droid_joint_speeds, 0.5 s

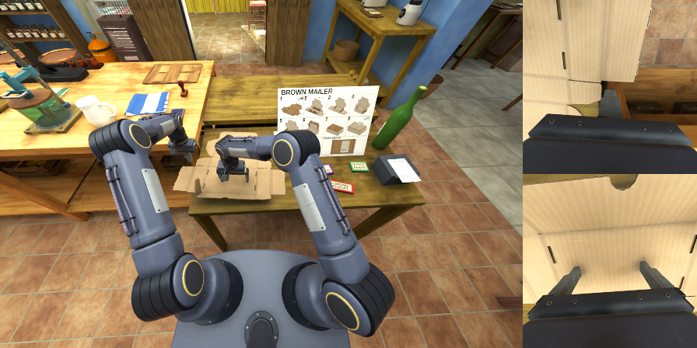R joints -33 74 7 62 -28 59 53, 499 146 15, 1 0 -100, 0 100 0, 110. L joints 14 54 -5 60 -17 61 -9, 595 379 42, 0 0 -100, 0 100 0, 0. Torso joints 585. Base. Head 2 54. Camera 45 4 705, 58 2 -81, 4 -100 0

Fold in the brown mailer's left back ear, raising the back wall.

[0.00, 0.01, 0.00, 0.00, 0.00, -0.01, 0.00, 0.00, 0.01, 0.13, -0.01, -0.04, 0.00, -0.09, 0.02, 1.00, 0.000, 0.000, 0.000, 0.000, 0.00, 0.00]
